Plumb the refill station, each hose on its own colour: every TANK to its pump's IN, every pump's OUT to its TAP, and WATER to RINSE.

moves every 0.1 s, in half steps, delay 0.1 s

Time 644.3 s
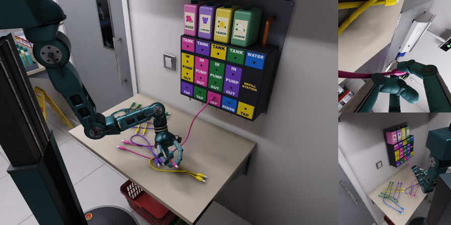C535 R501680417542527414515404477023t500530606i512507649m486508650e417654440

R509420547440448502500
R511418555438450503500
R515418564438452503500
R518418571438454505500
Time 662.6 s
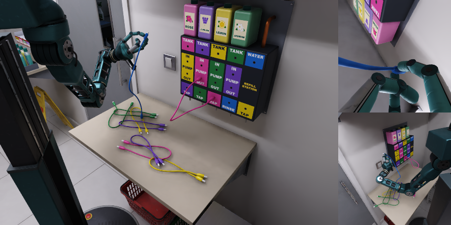C535 R472591526590457509489499599022t500530606i514508650m488507649e411643478

R583538407444546541500
R577538398446546542500
R569538388450546545500
R562538380453544547500
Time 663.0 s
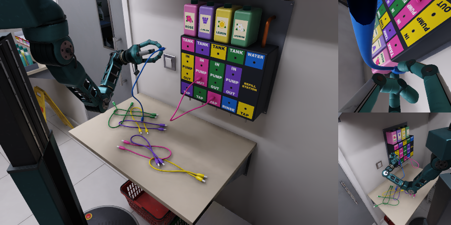C535 R488599509598482494512534593022t500529606i514508650m488507649e415645473

R551536376459544549500
R539534371461544549500
R530534369467542552500
R524532368470540553500
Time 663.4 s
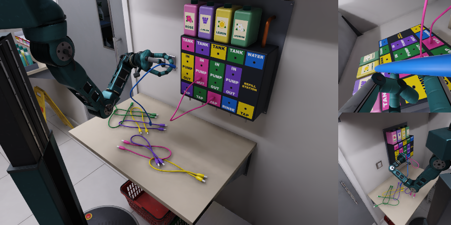C535 R499608479591512461521569569022t500530606i514508650m488507649e422647464

R518532367475538552500
R512532366481536553500
R508534365489532553500
R508538365495528552500
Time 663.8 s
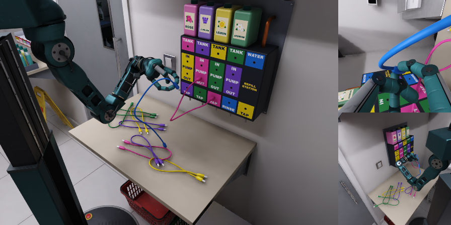C535 R502616451569535436507584553022t500529606i514508650m488507649e427648457

R512546368506520550500
R521554372521514545500
R540564388540504531500
R558570408558496516500
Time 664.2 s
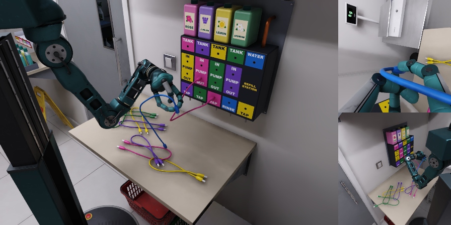C535 R505626424544559433486579560022t500530606i514508650m488507649e433648449

R576564442569490500500
R585550477577488485500
R591532505579488476500
R590514519580488472500
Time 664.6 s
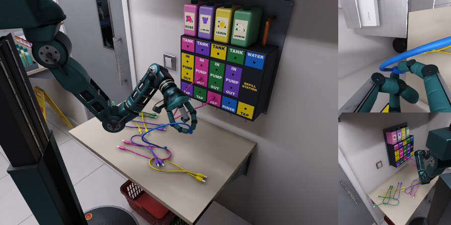C535 R521639414549582472482542589022t500530606i514508650m488507649e444645439

R590494531578488469500
R592478538578488469500
R597466553576488471500
R598464570573490474500
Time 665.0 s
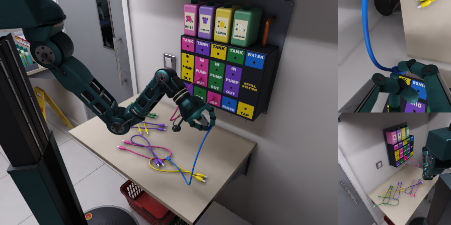C535 R540638422565573519477494597022t500530606i513508650m488507649e452639431

R586484596564500485500
R566510614555512501500
R530538621543532521500
R500554608529546535500
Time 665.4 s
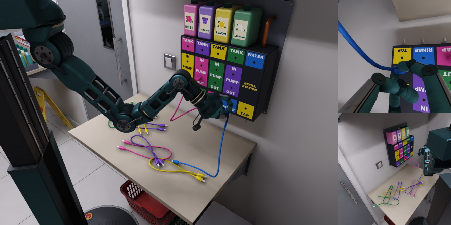C535 R556636441571555544480456587022t500530606i513508650m488507649e458635435

R485550589517550536500
R488536569508544528500
R498518547503528517500
R506508530500512508500
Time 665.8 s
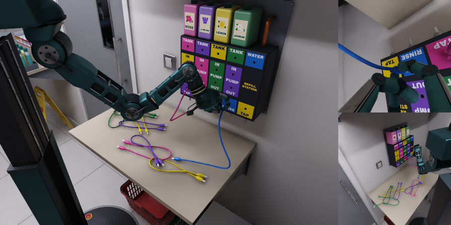C535 R553646458569567528519446582022t500529606i513508650m488507649e461631447

R507502514499504504500
hold
hold
hold
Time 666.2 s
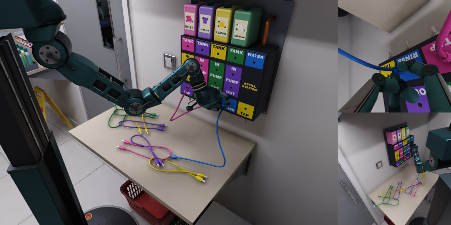C535 R555646461569568525523447582022t500530606i513508650m488507649e463629448

hold
hold
hold
hold
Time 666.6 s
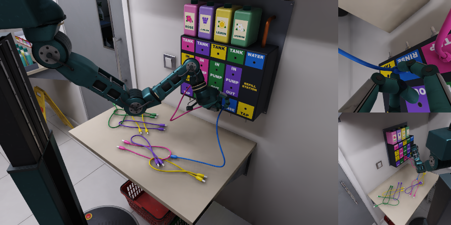C535 R554646461569568526523447582022t500529606i513508650m488507649e463630448

R501500504497504504500
R504498509494508507500
R505496513492510509500
R505498513492510509500
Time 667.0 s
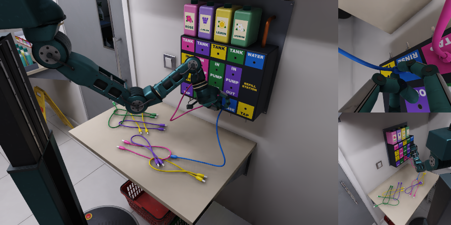C535 R555646462567571520528450582022t500530606i513508650m488507649e465627450

R507500514495506505500
R510498512
R508498512
R508498510
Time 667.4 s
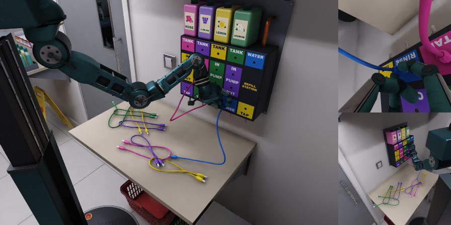C535 R557646464566573517531453582022t500530606i513508650m488507649e467624453

R506500509
R506500511
hold
hold
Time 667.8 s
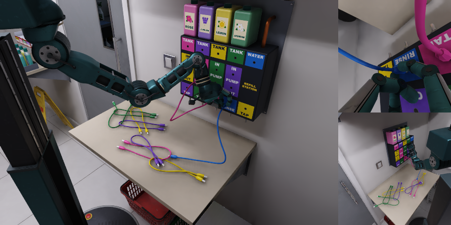C535 R557646465566574516532453582022t500529606i513508650m488507649e468623454

hold
R510504519
R517504528498496498500
R520504533
R519504535500496500500
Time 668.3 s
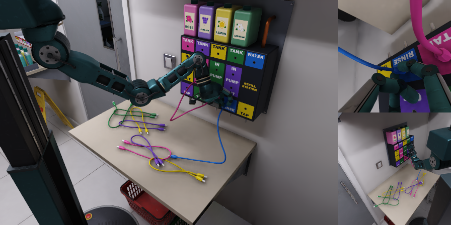C535 R558646466566573516532454583022t500530606i513508649m488507649e468621455

R521502537500496500500
R522502539
R521500537498494500500
R517500534496494501500
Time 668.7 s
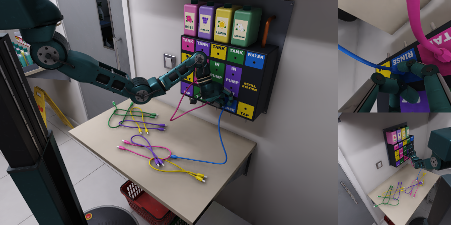C535 R559646467565574515532455583022t500529606i513508649m488507649e470619456

R518498532495496503500
R513500525495498503500
R505502513504498499500
R495504503510498492500
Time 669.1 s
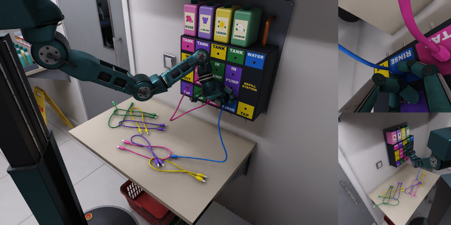C535 R560646468563576513533459585022t500530606i513508649m488507649e470618457

R493502494509500494500
R489502492
hold
R491500492500500500500
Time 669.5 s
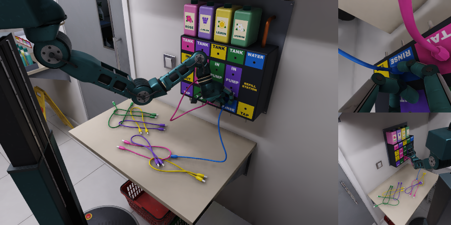C535 R559646468566573517531453583022t500530606i513507649m488507650e468622455

hold
R493500492i479488485
Ri496498496m505497495
Ri511506498m489506498
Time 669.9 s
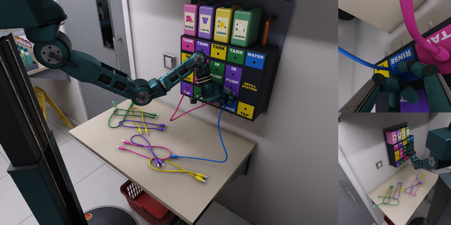C535 R559646467566573517531453583022t500529606i513508649m488507650e468622455

hold
R495500495i511507497m489506497
Ri506504502m492505502
R501502504i501500504m498501504
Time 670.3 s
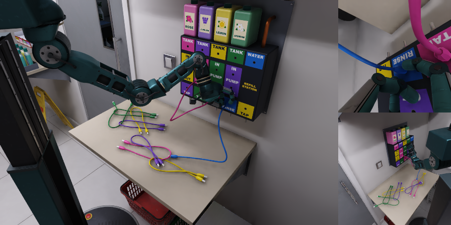C535 R558646466566573516531453583039t500530606i524514646m477513646e468622454

Ri497498505m501499505
Ri497498503m503498503
Ri498499502
R498498500
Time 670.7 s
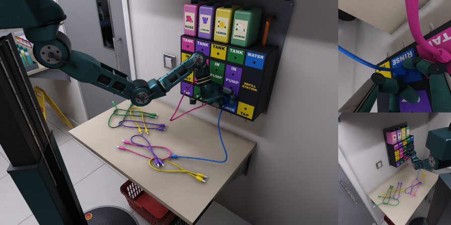C535 R558646466566573516531453583038t500530606i523513652m477513652e468622454

hold
R500500500
hold
R500498498
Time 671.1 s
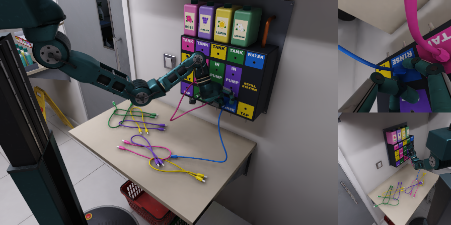C535 R558646466566573516531453583038t500530606i522513652m478513652e468622454

R496484499500500498500
R491466496499498496500
R487436485498494491500
R482416468496488489500
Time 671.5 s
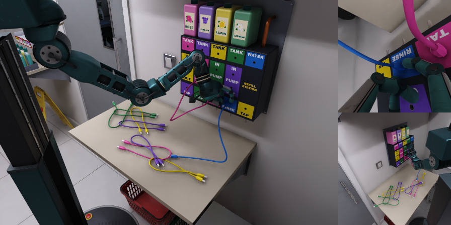C535 R558643466567572517530453583037t500530606i522513652m478513652e468622454

R474430441493478492500
R463468423490468498500
R460506430491468506500
R462530449494474509500
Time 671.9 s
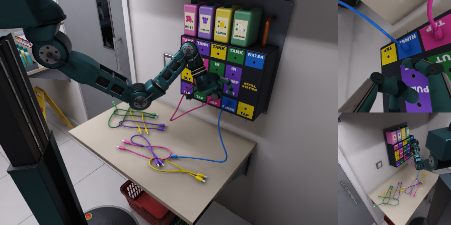C535 R551630454567570525513456589037t500529606i522513652m478513652e466626445

R464542468496478511500
R463546474495478513500
R462546478495478513500
R459546479497478514500
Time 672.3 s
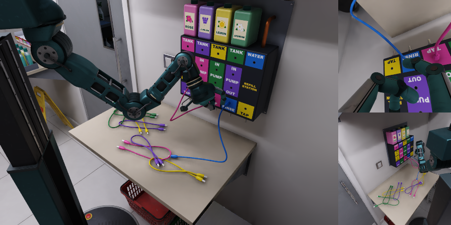C535 R543638447556577532501460592037t500530606i522513652m478513652e461632440

R459548481497476514500
R461548482497476514500
R460548485497474514500
R461548490495472515500
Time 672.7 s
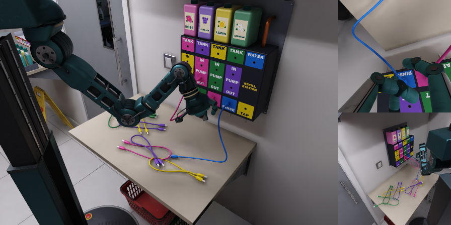C535 R534649443542582539489462592037t500529606i522513652m478513652e456636436

R462548496495470515500
R465548499495468513500
R471546502493466513500
R476542505492466511500
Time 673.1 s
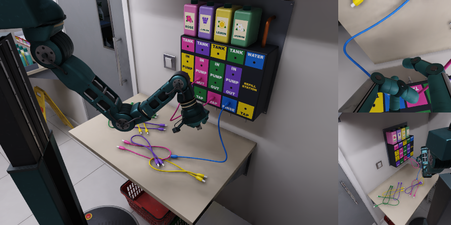C535 R526659442524587543473463589037t500530606i522513652m478513652e453639434

R483540511492466511500
R487540514492466511500
R491538514492464511500
R491536514492464509500
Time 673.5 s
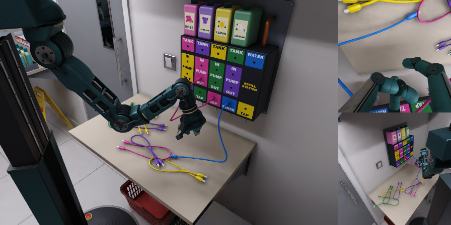C535 R522667444506591542455465582037t500529606i522513652m478513652e452639435

R489536512492464509500
R485536511492466509500
R480538508492466509500
R476542505494464509500
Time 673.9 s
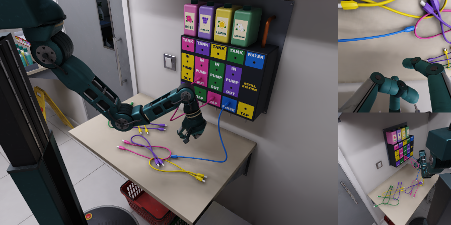C535 R519675447490593536437466570037t500530606i522513652m478513652e452640437

R471544502496464511500
R469544502496464511500
R467544501496464509500
R467544499496466509500
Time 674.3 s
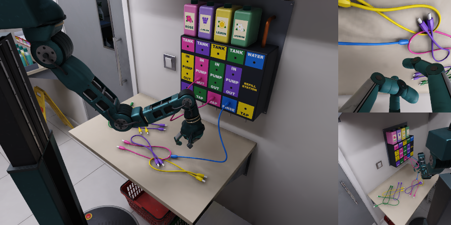C535 R513684447475593528424463553037t500530606i522513652m478513652e450641437

R467544501496466509500
R471542502496466509500
R477536503496470507500
R483528505497478505500
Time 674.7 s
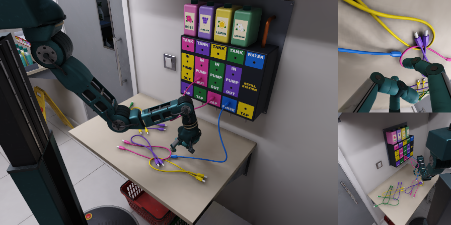C535 R506693447463591518416459534037t500529606i522513652m478513652e447642438

R489518504499484504500
R495510503500490502500
R498504502500496502500
hold
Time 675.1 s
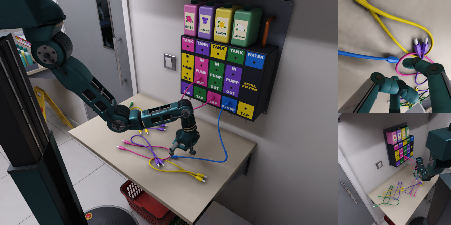C535 R504696447459590513414457526037t500530606i522513652m478513652e447643439

R500500500
hold
hold
R500508500498500498500
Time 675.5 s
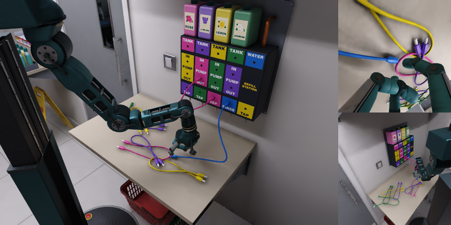C535 R504696448458590513414456526037t500529606i522513652m478513652e447643439

R502518498
R502526498
R504528499500502498500
R504526499
